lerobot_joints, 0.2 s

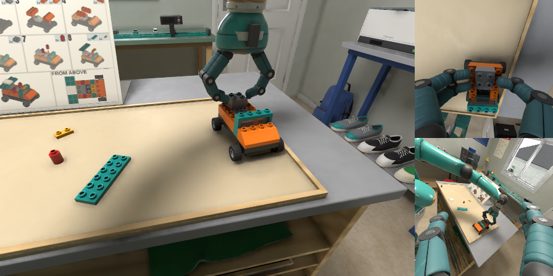R joints 11 56 53 139 124 -74 53, 289 -242 408, 45 86 -23, 84 -33 43, 126, tips 0 -75 146, 12 74 147, -12 74 147. L joints 96 16 -79 47 -90 83 -17, 563 -16 74, -2 2 -100, 38 -92 -2, 39, tips 0 29 130, 12 -27 130, -12 -27 131. Torso joints 472. Base. Head 5 35. Camera 195 8 239, 81 7 -58, 9 -100 0
{"right_j1.pos": 10.7, "right_j2.pos": 56.3, "right_j3.pos": 52.5, "right_j4.pos": 138.5, "right_j5.pos": 123.7, "right_j6.pos": -73.6, "right_j7.pos": 52.5, "right_grip.pos": 100, "right_thumb_x.pos": 0.0, "right_thumb_y.pos": -74.9, "right_thumb_z.pos": 145.6, "right_index_x.pos": 11.5, "right_index_y.pos": 73.6, "right_index_z.pos": 146.7, "right_middle_x.pos": -11.5, "right_middle_y.pos": 73.6, "right_middle_z.pos": 146.7, "left_j1.pos": 95.9, "left_j2.pos": 15.6, "left_j3.pos": -78.6, "left_j4.pos": 46.9, "left_j5.pos": -90.4, "left_j6.pos": 83.5, "left_j7.pos": -17.0, "left_grip.pos": 31, "left_thumb_x.pos": 0.0, "left_thumb_y.pos": 28.9, "left_thumb_z.pos": 129.8, "left_index_x.pos": 11.5, "left_index_y.pos": -27.3, "left_index_z.pos": 130.3, "left_middle_x.pos": -11.5, "left_middle_y.pos": -27.2, "left_middle_z.pos": 130.5, "t1.pos": 471.9, "forward.pos": 0.0, "left.pos": 0.0, "turn_left.pos": 0.0, "pan.pos": 5.1, "tilt.pos": 35.5}

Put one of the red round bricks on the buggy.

{"right_j1.pos": 10.7, "right_j2.pos": 56.3, "right_j3.pos": 52.5, "right_j4.pos": 138.5, "right_j5.pos": 123.7, "right_j6.pos": -73.6, "right_j7.pos": 52.5, "right_grip.pos": 100, "right_thumb_x.pos": 0.0, "right_thumb_y.pos": -74.9, "right_thumb_z.pos": 145.6, "right_index_x.pos": 11.5, "right_index_y.pos": 73.6, "right_index_z.pos": 146.8, "right_middle_x.pos": -11.5, "right_middle_y.pos": 73.6, "right_middle_z.pos": 146.8, "left_j1.pos": 95.9, "left_j2.pos": 15.3, "left_j3.pos": -78.6, "left_j4.pos": 46.4, "left_j5.pos": -90.4, "left_j6.pos": 83.5, "left_j7.pos": -17.2, "left_grip.pos": 31, "left_thumb_x.pos": 0.0, "left_thumb_y.pos": 28.9, "left_thumb_z.pos": 129.8, "left_index_x.pos": 11.5, "left_index_y.pos": -27.0, "left_index_z.pos": 130.2, "left_middle_x.pos": -11.5, "left_middle_y.pos": -27.0, "left_middle_z.pos": 130.4, "t1.pos": 471.9, "forward.pos": 0.0, "left.pos": 0.0, "turn_left.pos": 0.0, "pan.pos": 5.2, "tilt.pos": 35.4}
